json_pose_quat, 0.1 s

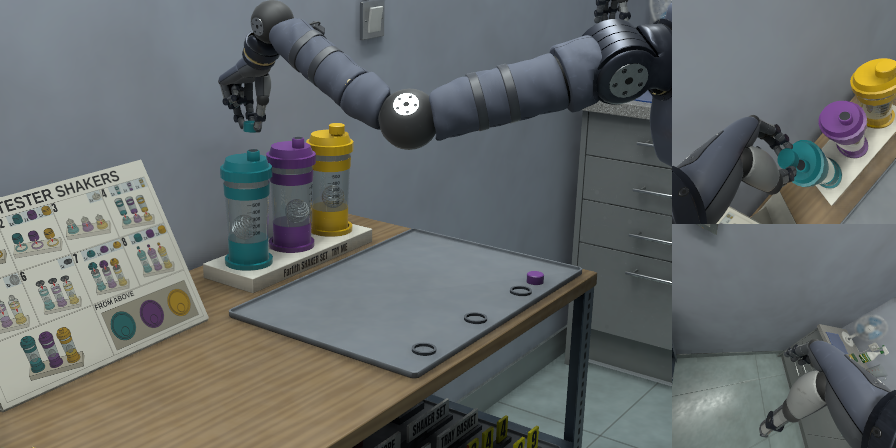R 589 -30 449, 0 0 -100, 100 0 0, 96, tips 15 -12 123, 21 106 124, 4 106 125, -13 107 122, -28 104 102. L 452 740 305, 0 0 -100, -93 -37 0, 22, tips 15 -28 124, 25 -65 125, 5 -65 125, -10 -43 56, -22 -42 51. Base. Camera -1439 1007 738, 93 -21 -31, -22 -98 0
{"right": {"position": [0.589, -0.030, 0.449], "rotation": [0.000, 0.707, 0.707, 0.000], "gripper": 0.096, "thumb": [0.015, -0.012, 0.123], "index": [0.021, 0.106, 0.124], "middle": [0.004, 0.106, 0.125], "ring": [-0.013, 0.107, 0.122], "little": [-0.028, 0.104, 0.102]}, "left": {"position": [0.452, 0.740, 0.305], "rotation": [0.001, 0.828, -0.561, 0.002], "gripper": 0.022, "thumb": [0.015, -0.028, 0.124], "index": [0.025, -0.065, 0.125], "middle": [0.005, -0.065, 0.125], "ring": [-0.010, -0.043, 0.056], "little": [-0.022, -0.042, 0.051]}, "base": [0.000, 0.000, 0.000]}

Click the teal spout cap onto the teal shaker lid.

{"right": {"position": [0.588, -0.030, 0.449]}, "left": {"position": [0.453, 0.740, 0.303], "rotation": [0.009, 0.828, -0.561, 0.000], "gripper": 0.007, "thumb": [0.019, -0.059, 0.111], "index": [0.021, -0.047, 0.119], "middle": [0.005, -0.052, 0.119], "ring": [-0.011, -0.043, 0.056], "little": [-0.021, -0.041, 0.051]}}
